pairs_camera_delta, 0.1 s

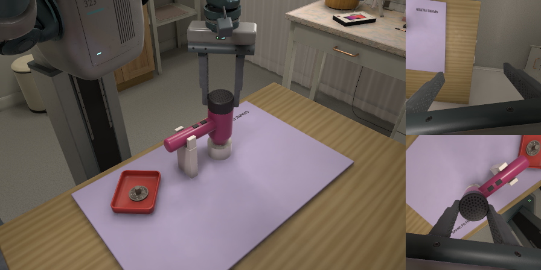R 40 -80 731, 2 77 63, -99 -8 13, 58. L 372 -336 743, 2 77 63, 57 -53 63, 128. Camera 568, -3 -77 -63

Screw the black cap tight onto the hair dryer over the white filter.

R: position x=-2 y=+2 z=-1 rotation rx=-0.2 ry=+7.3 rz=+5.6 grip=-11 | L: position x=+0 y=+0 z=+0 rotation rx=+0.0 ry=+0.1 rz=-0.1
